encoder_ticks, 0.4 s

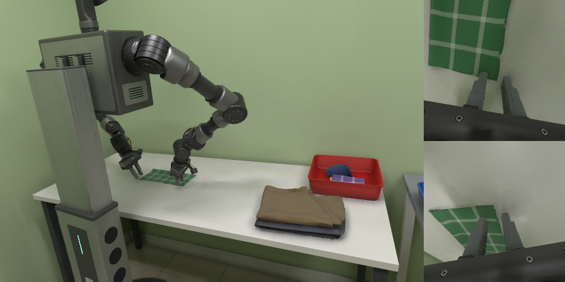R joints 52 27 -122 104 -10 -45 41, 333 -96 30, 24 34 -91, -97 0 -26, 24. L joints 50 34 -119 108 -20 -53 43, 323 165 29, 25 -18 -95, -97 0 -26, 24. Torso joints 927. Base. Camera -716 -918 636, 82 49 -30, 49 -87 -8
2636,2361,658,3234,1929,1541,2516,24,2617,2429,699,3280,1815,1450,2543,24,927,0,0,2048

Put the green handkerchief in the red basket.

2688,2342,714,3313,1677,1505,2736,24,2671,2416,743,3355,1567,1458,2766,24,928,0,0,2048
